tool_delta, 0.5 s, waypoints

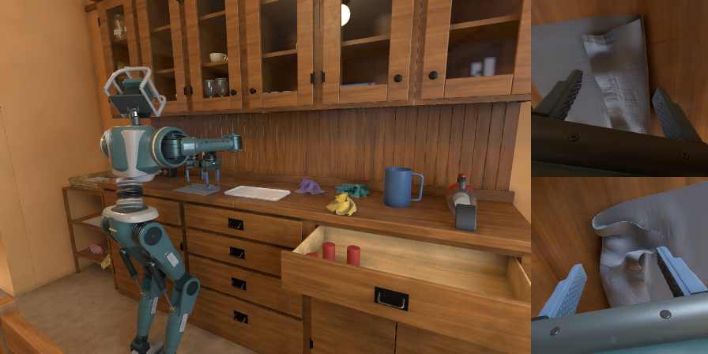R -334 356 1713, 0 100 0, -54 0 -84, 82. L -456 356 1791, 1 100 0, 82 -1 58, 82. Base. Camera 599, -1 20 98, 100 3 0

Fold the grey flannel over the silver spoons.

R476500502500500501500 L499506502500500457500 B500500500
